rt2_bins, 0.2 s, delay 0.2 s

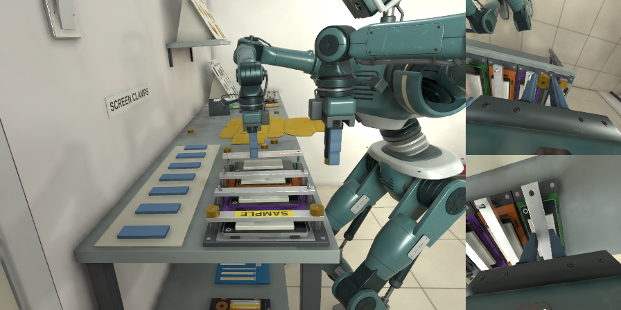R 426 18 62, -1 0 -100, -29 -96 0, 23. L 339 276 125, 0 -1 -100, 29 96 -1, 25. Base. Camera 639 795 343, -18 -92 -34, -97 22 -7

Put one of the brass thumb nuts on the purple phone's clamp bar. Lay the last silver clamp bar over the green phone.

0 128 128 125 128 128 128 231 128 128 128 128 128 128 224 128 128 128
